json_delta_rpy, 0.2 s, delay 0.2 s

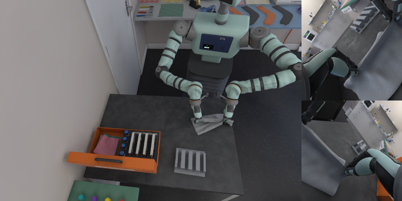R 553 -8 66, 3 1 -100, 93 37 3, 0, tips 13 33 106, 18 44 106, 3 43 106. L 504 150 64, 2 0 -100, -99 -13 -2, 0, tips 12 -32 105, 17 -42 105, 6 -40 106. Base. Camera 1118 -35 1010, -54 -25 -80, -32 94 -8

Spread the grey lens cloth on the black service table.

{"right": {"position": {"x": -0.9, "y": -0.6, "z": 4.4}}, "left": {"position": {"x": -0.9, "y": -0.5, "z": 4.6}, "rotation": {"roll": -0.1, "pitch": -0.1, "yaw": -0.5}}}
